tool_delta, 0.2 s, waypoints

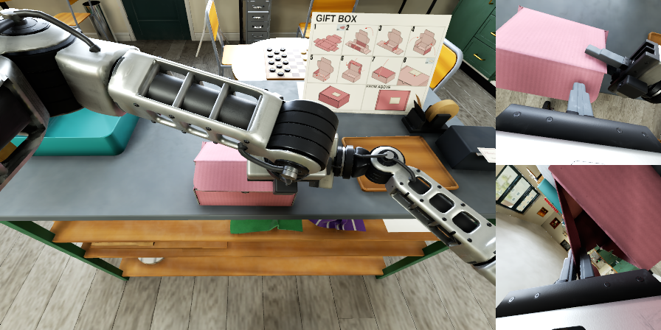R 70 380 326, -94 20 28, 2 85 -52, 8. L 55 347 248, 1 91 42, 100 0 -1, 0. Base. Head 0 52. Camera 1346, 0 78 62, 100 0 0

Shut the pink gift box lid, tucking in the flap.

R499497500501500502492 L502500531500500500500 B500500500
